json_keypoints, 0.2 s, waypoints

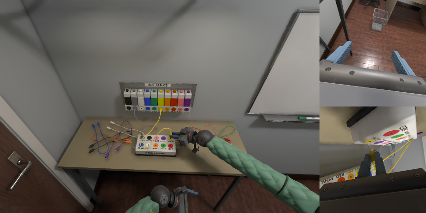R 733 -48 943, 44 76 -47, -87 50 -1, 13. L 403 -168 812, 0 -86 -50, -100 0 0, 100. Base. Camera 144 1 1673, 76 4 -65, 4 -100 0
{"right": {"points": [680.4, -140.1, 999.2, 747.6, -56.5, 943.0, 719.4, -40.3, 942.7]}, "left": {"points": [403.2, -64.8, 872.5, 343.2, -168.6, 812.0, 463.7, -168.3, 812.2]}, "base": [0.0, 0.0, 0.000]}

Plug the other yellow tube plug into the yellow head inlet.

{"right": {"points": [681.7, -138.9, 991.4, 743.0, -53.1, 933.2, 725.6, -43.2, 933.0]}, "left": {"points": [403.0, -64.9, 872.5, 343.0, -168.7, 812.1, 463.5, -168.5, 812.2]}, "base": [0.1, 0.0, 0.001]}
